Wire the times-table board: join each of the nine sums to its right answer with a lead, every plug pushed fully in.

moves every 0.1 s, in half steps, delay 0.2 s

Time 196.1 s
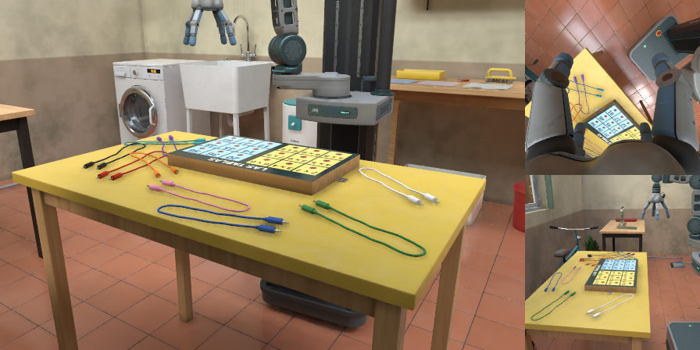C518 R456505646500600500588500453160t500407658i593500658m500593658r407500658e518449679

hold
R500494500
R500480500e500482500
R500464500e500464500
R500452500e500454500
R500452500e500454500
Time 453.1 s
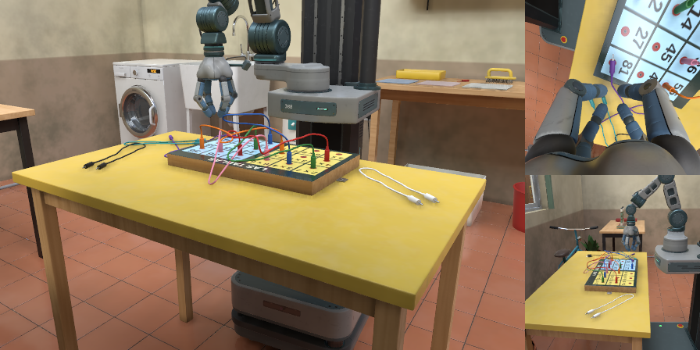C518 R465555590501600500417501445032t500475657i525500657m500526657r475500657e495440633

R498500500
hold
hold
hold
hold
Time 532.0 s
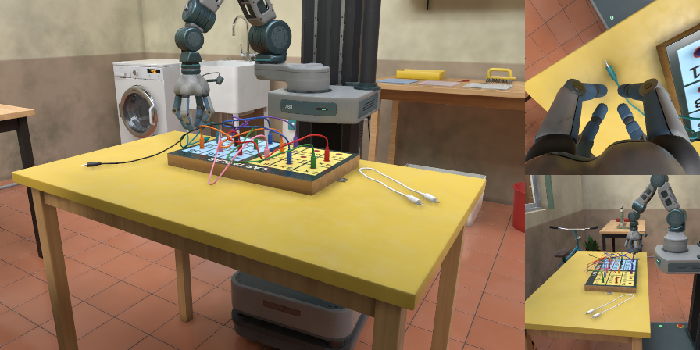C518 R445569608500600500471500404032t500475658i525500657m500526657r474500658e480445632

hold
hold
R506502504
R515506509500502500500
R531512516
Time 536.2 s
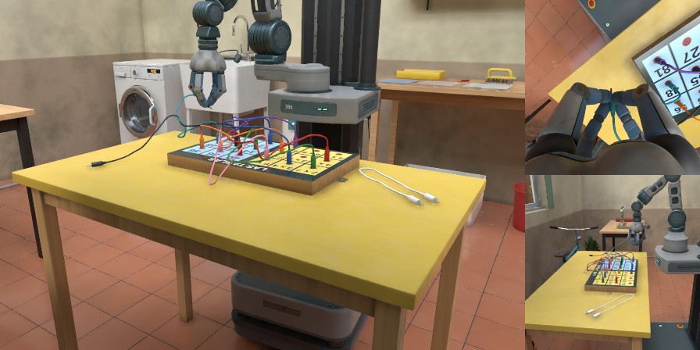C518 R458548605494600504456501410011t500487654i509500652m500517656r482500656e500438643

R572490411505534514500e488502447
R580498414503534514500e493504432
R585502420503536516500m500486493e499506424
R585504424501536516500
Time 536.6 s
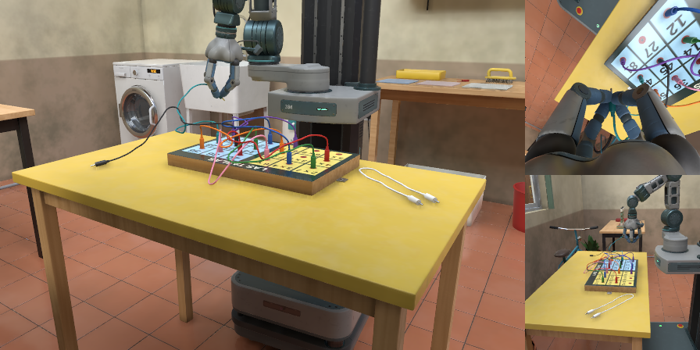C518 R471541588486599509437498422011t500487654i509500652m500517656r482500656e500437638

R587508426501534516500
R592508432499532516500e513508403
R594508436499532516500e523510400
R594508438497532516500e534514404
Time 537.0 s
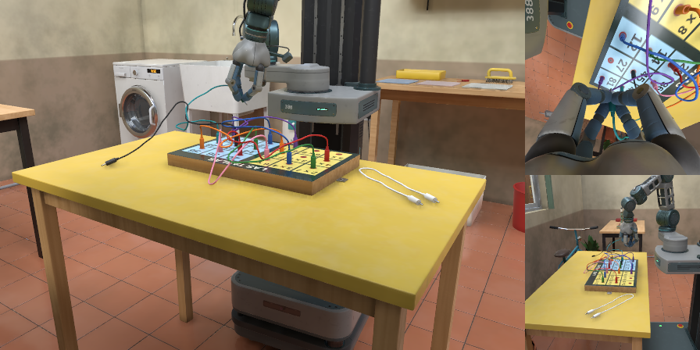C518 R492542570476596516418489443011t500487654i509500652m500517656r482500656e502440615

R597508445497530516500
R599506449497526516500
R599508455497524514500
R598518461497520512500
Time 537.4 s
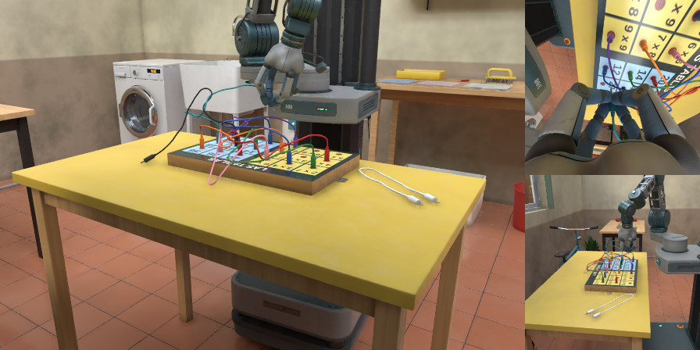C518 R509543559469593520410479461011t500487654i509500652m500517656r482500656e508442600

R592536466499518510500
R570562475
R545580483
R522576493498500498500
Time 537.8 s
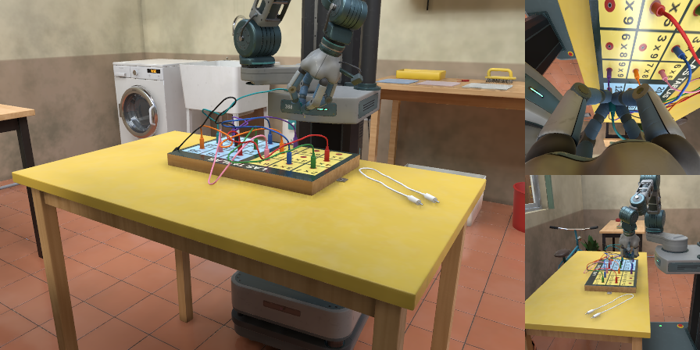C518 R532549550463590525408469476011t500487654i509500652m500517656r482500656e525452581

R508560497
R502536500
R498516500
hold
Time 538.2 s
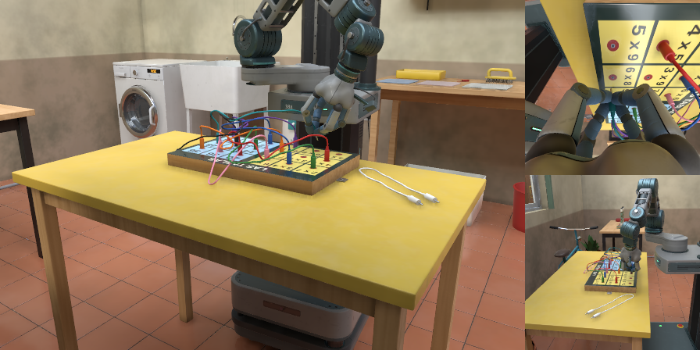C518 R537562548463589525408468477011t500487654i509500652m500517656r482500656e529458577

R498502500
hold
hold
hold
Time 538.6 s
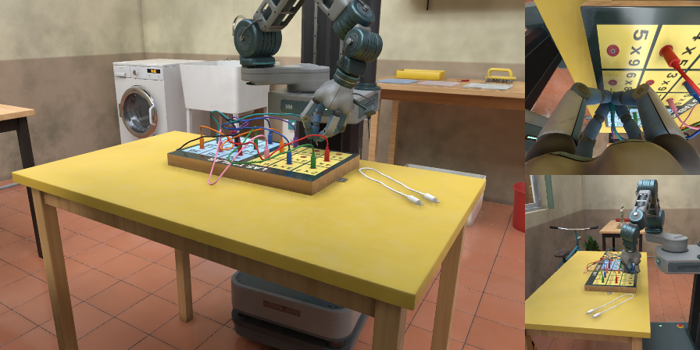C518 R536565548464590525408469477011t500487654i509500652m500517656r482500656e529459576

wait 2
R500508496
R500516494
R496516496
R494512502
R492510507
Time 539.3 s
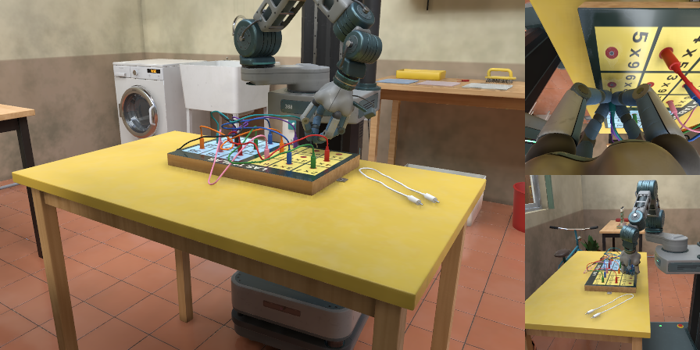C518 R536566547464590525408469477011t500487654i509500652m500517656r482500656e530460575

R494508504
R494508502
R496510502
R498510502
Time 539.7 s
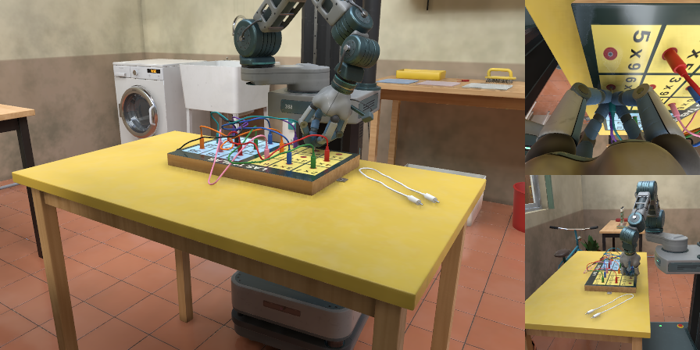C518 R535568548464590525408469477011t500488654i509500652m500517656r482500656e529461575

R502510500500500498500
R504506498493500490500
R502500498489500483500
R506498498482500473500e462462529
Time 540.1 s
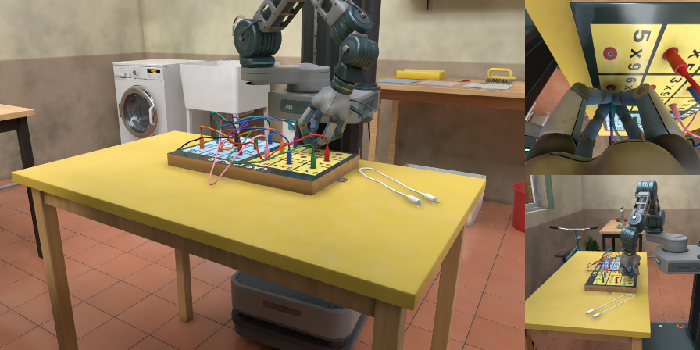C518 R535569548464590524408470477011t500488653i509500652m500517656r482500656e529461575

R508496497480500469500i495500498r516500491
R508498495485500479500
Rr515500492
R506500498i495500497
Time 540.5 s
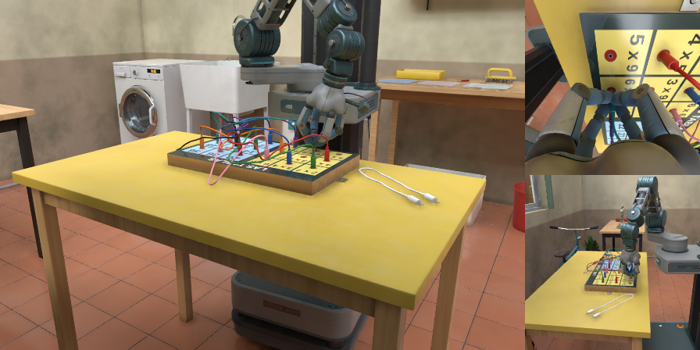C518 R536568547482597513403484480009t500488653i508500652m500517656r483500656e521454583

hold
hold
hold
R504500498491498487500
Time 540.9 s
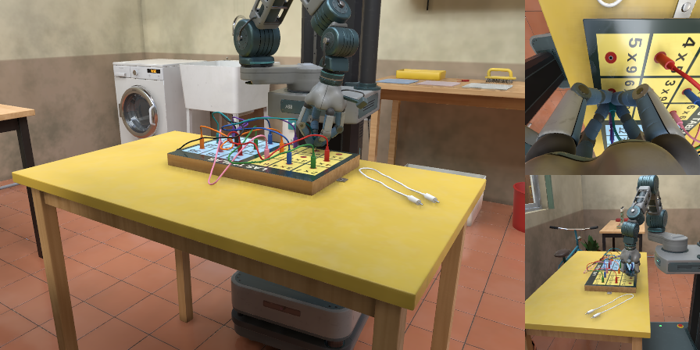C518 R537568547483598511403485480010t500488654i508500652m500517656r483500656e521453583

R504500500482498473500e466472526
R502500502482500473500t500498501i502500501m500495497r506500497
R502502500489500483500t500502500i496500499m500489495r512500495
R502504500495500490500t500505498i493500497m500486493r515500493
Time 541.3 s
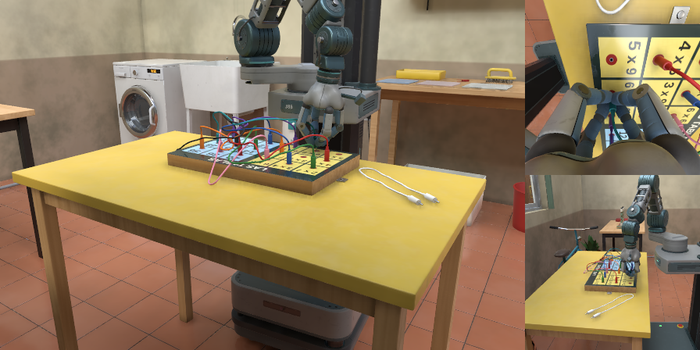C518 R537568547491599505402493480010t500488654i508500652m500516655r483500656e517451586

Ri492500496
Ri492500496r515500493
R502504500m500486493
Rr515500492
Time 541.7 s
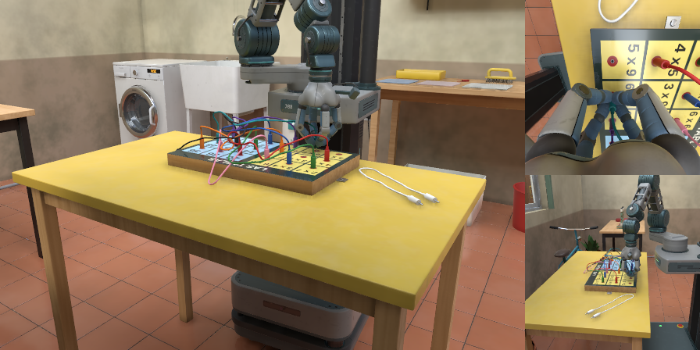C518 R537568547500600500402500481009t500488654i509500653m500516655r484500656e514449589

Rt500505498
Rt500507496i489500493m500482490r519500489
R502502500t500515491i478500484m500471481r530500480
Rt500520487i471500477m500464474r537500473
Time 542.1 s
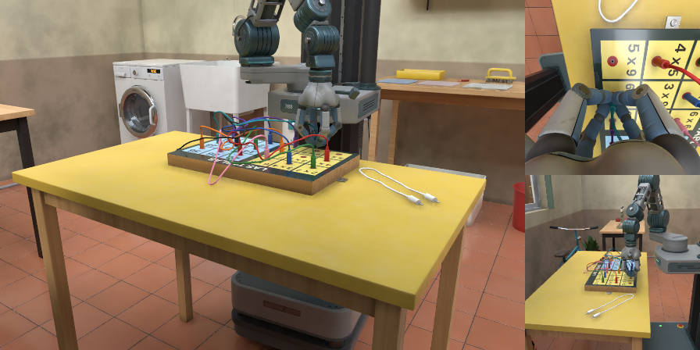C518 R537568547500600500402500481009t500488654i509500653m500516655r484500656e514449589

Rt500519487i470500477m500464473r537500472
hold
R502504498
R502508498
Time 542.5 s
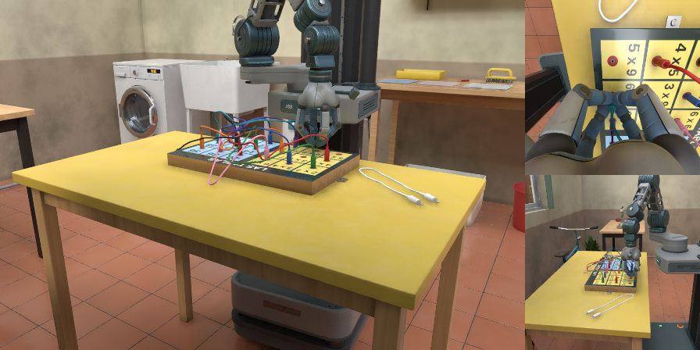C518 R537569547500600500402500481006t500490653i508500652m500515655r485500656e514449589

R502514500
R502516500
R502520500
R502526500
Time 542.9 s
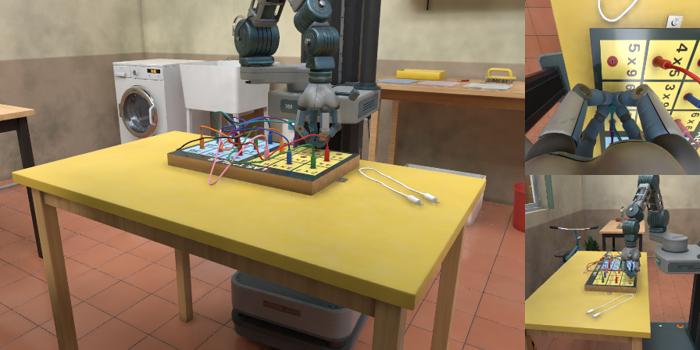C518 R537569547500600500402500481005t500490653i508500652m500515655r485500656e515449588

R502528500
R500526500
R500530500500500500500
R500530500
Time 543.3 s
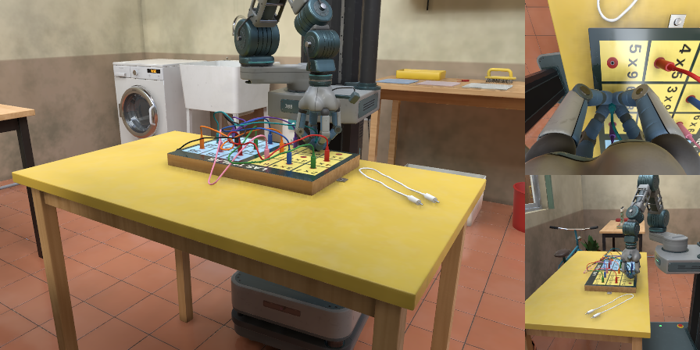C518 R538571547500600500402500481005t500490653i508500652m500515655r485500655e515450587

Ri471500477
hold
R500522502
R500512502
R500508502
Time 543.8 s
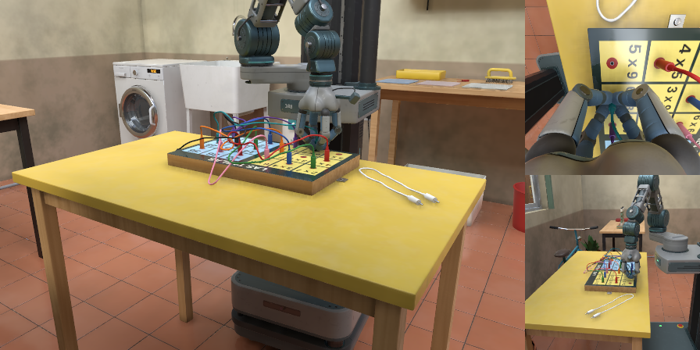C518 R538571547500600500402500481005t500490653i508500652m500514654r485500655e516450586

R500504502
hold
R500504500
hold
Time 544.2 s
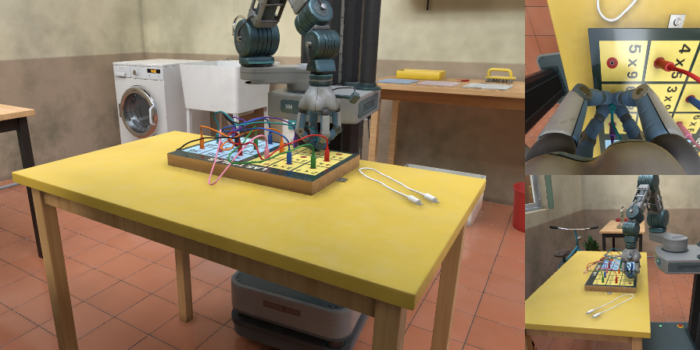C518 R538571547500600500402500481005t500490653i508500652m500515655r485500655e515450587

hold
R500500500
R500496500
Rt500516489i473500479m500467476r534500475
Rt500511493i480500486m500474483r528500482
Ri480500487m500475484r527500483
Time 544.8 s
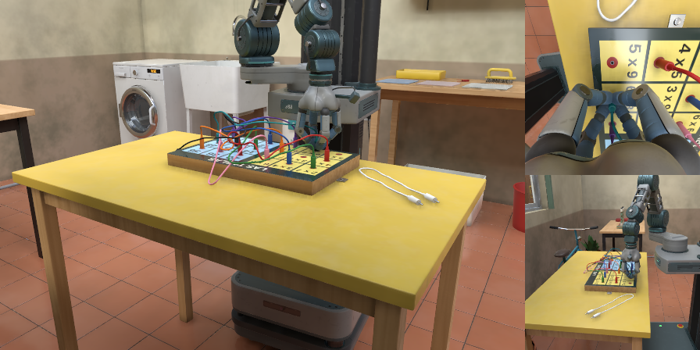C518 R537571547500600500402500481005t500490653i508500653m500515655r485500656e515450587

hold
hold
Rm500474484
R502496500
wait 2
Rt500509495i483500489m500477486r524500485
Rt500500499i496500496m500489494r512500493
Rt500489503i511500503m500505500r496500500
R500498500t500485504i516500504m500510502r491500501
Rm500511502r490500501
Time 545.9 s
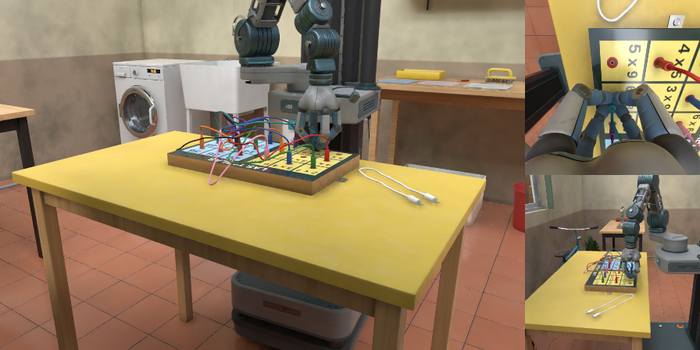C518 R538571547500600500402500481008t500488654i510500653m500516656r484500656e515450587

hold
Rm500503501r497500501
hold
hold
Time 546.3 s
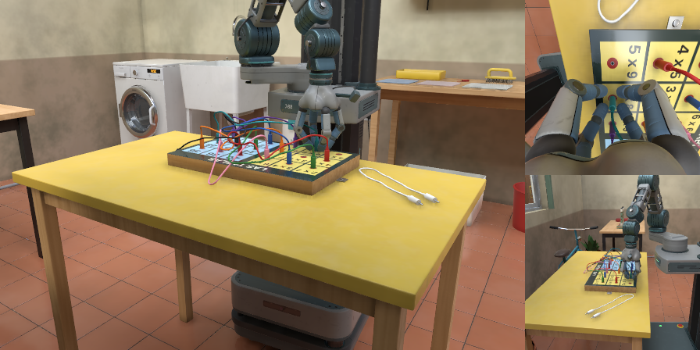C518 R538570547500600500402500481032t500475657i524500657m500525657r475500657e515450587

hold
R500500500
hold
R500498500
R500494500
R500486500
R500478500
R500474500
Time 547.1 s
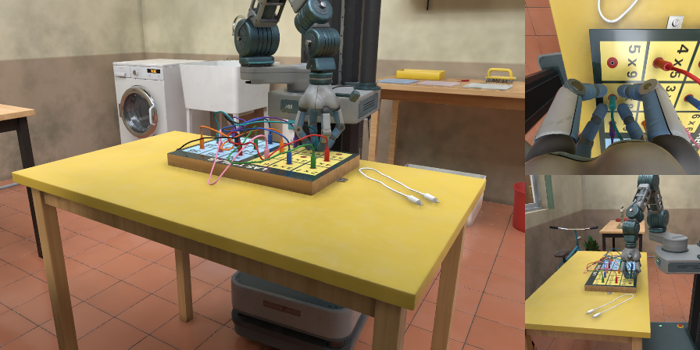C518 R538570547500600500402500481032t500474657i525500657m500526658r474500658e515449588

R500478500
R500466500
R500442500
R496420500500496500500
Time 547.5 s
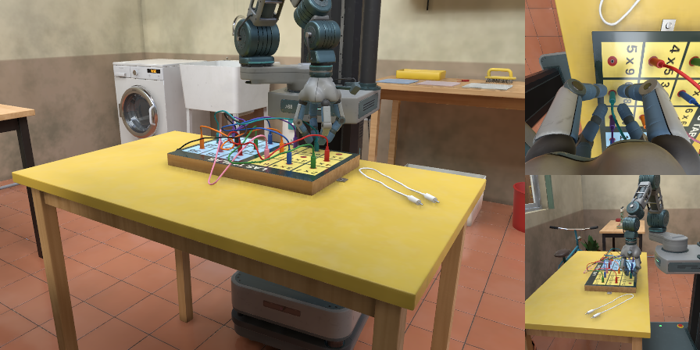C518 R538565547500600500402500481032t500474657i525500657m500526658r474500658e513447590

R490408503500490500500
R476414504500474500500
R456434507500454502500
R441460510502438502500
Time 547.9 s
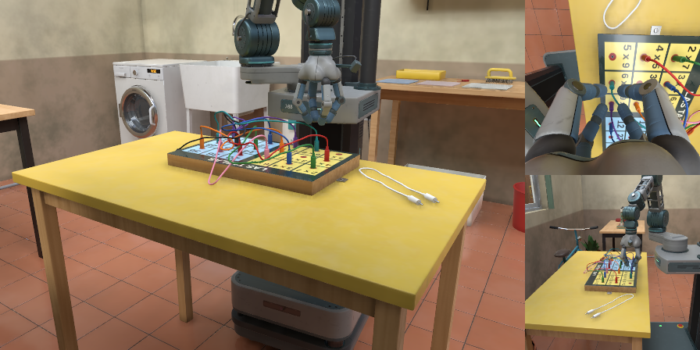C518 R537550547500600500403500478033t500474657i525500657m500526658r474500658e508442599

R431482513502430500500
R427494513502428500500
R425500513500426502500
R427500513500424502500
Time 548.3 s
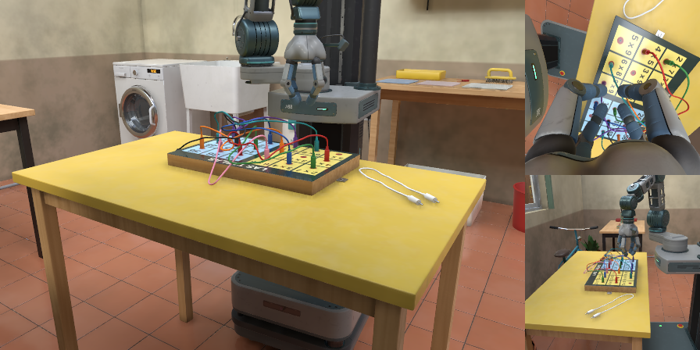C518 R523540550501600500424500435033t500474657i525500657m500526658r474500658e500438609

R425500513500424500500
R423500513500426500500
R421500511500426502500
R421500511500426502500
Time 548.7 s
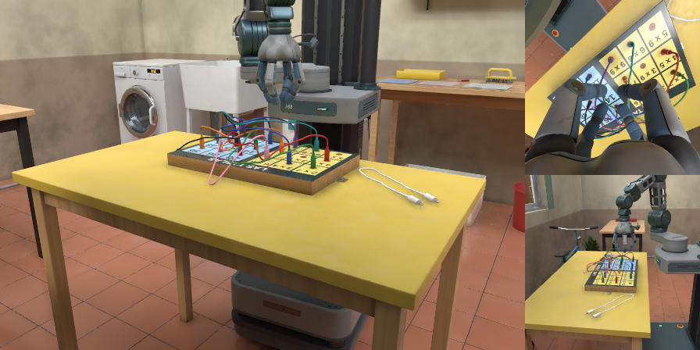C518 R509539552501600500463500407033t500474657i525500657m500526658r474500658e498438613

R420500509500424502500
R418500510500424502500
R418500508500426502500
R418500508500426502500
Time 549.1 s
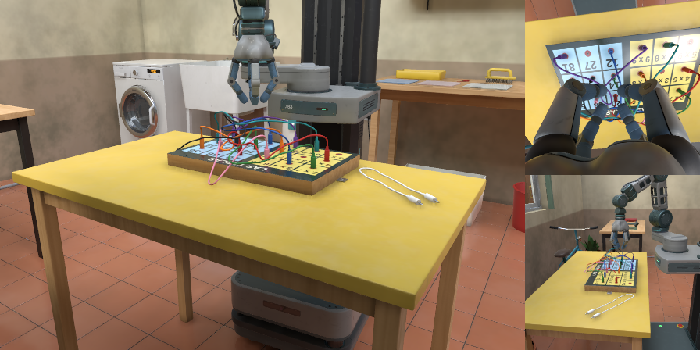C518 R492539554501600500516500401033t500474657i525500657m500526658r474500658e496438617

R418500506500424502500
R418500506500424502500
R418500504500426500500e475514492
R418500504500426500500
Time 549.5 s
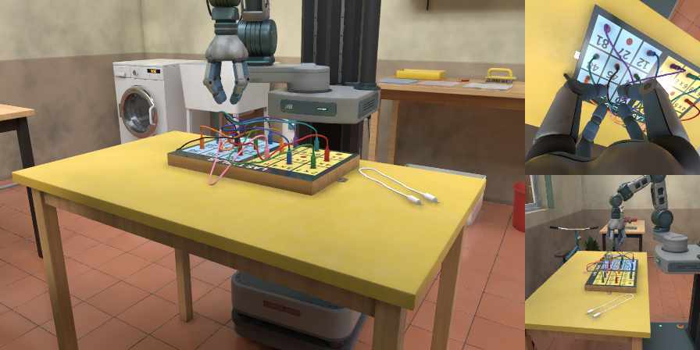C518 R475540556500600500565500424033t500474657i525500657m500526658r474500658e492438616

R420500503500424502500
R422504499498426502500
R426514499498430502500
R436532500500442502500
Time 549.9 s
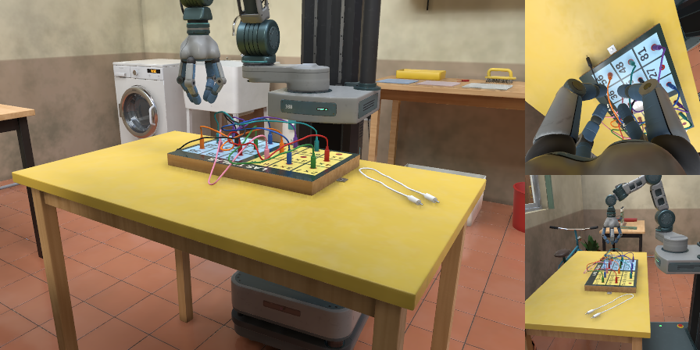C518 R455540557501600500597500476033t500474657i525500657m500526658r474500658e485442612

R456556499500458502500
R478570497500476502500
R492570501
R500556500
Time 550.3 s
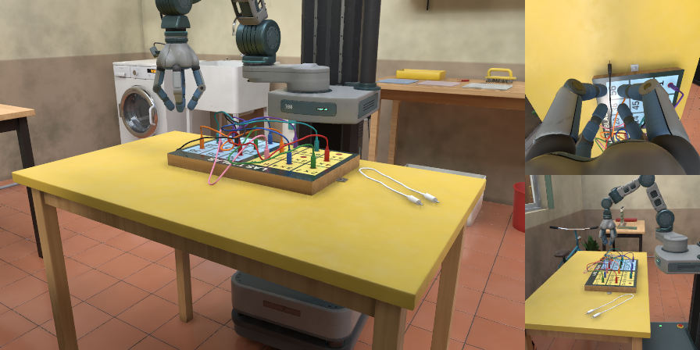C518 R444546557500600500599500512033t500474657i525500657m500526658r474500658e479445608

R502532500498500500500
R502514500
R500506500
hold
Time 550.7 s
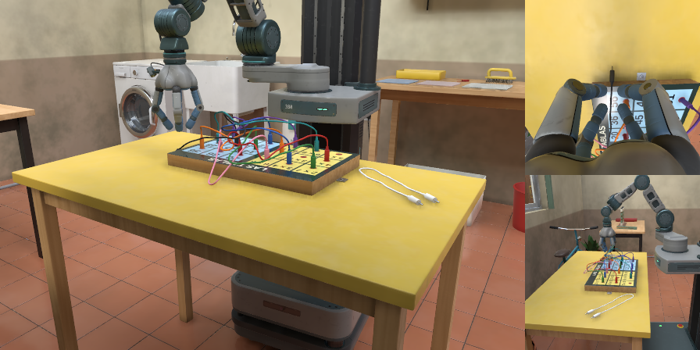C518 R443558557500600500599500516033t500474657i525500657m500526658r474500658e476449603

hold
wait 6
R500502500
hold
hold
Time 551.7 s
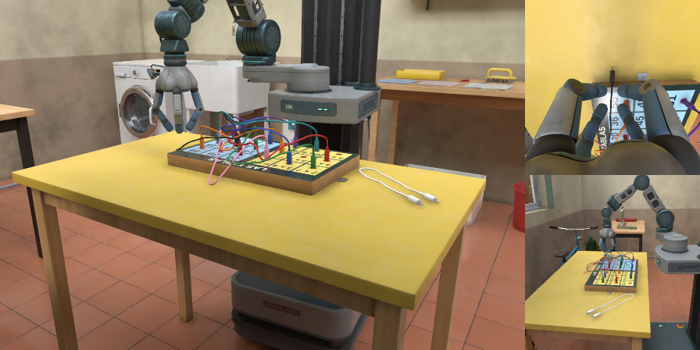C518 R443559557500600500599500516033t500474657i525500657m500526658r474500658e476449603

hold
R494502504
R489506509500498500500
R475514518500496500500
R467522522500496502500
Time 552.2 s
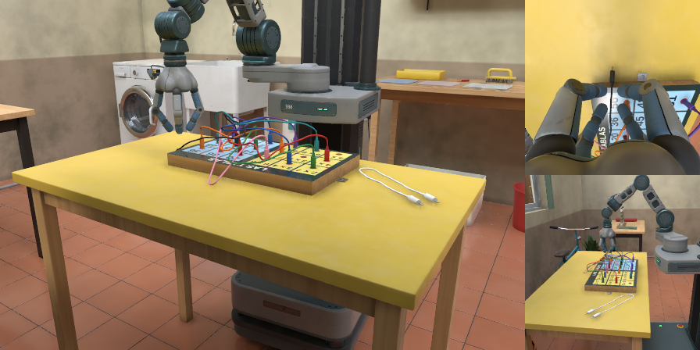C518 R443559557500600500599500516033t500474657i525500657m500526658r474500658e475449603

R471530518
R483536511500498500500
R492542505
R498546502e485524487
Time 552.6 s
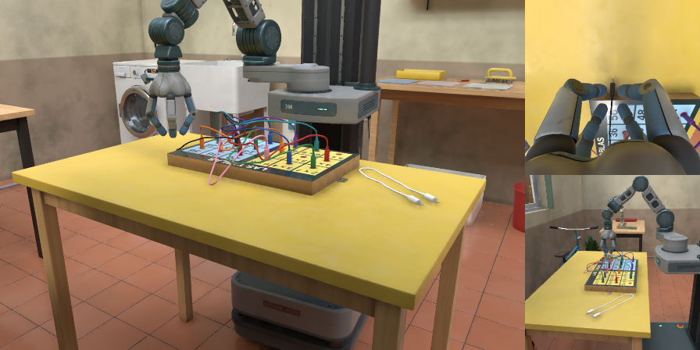C518 R437564561500600500598500518033t500474657i525500657m500526658r474500658e472451603

R500540500e487524487
R500528500e491516491
R500520500e493510492
R500514500e496506494
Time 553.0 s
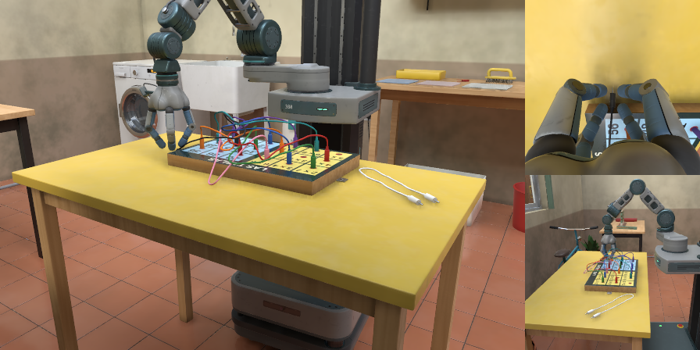C518 R436573561500600500598500519033t500474657i525500657m500526658r474500658e468456600

R500510500e498506498
R502506500t500505500i496500501m500494500r506500500
hold
R502498498t500505500i496500500m500494500r506500500
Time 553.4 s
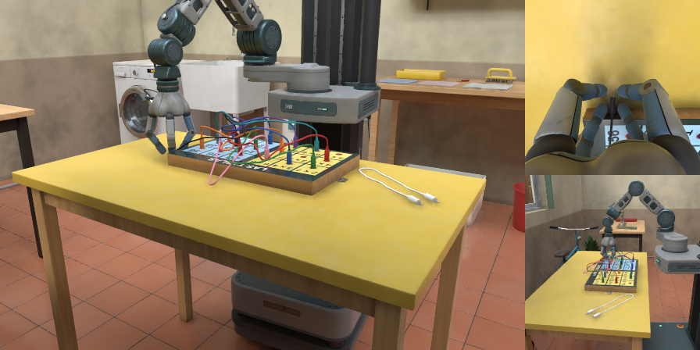C518 R436576561500600500598500519032t500474657i525500657m500526658r474500658e467458599

R502498498t500505500i494500500m500494500r506500500
R504498498t500501500i498500499m500498499r502500499
Rt500503498i494500497m500493496r507500496
R500498500t500506496i489500494m500488493r512500493
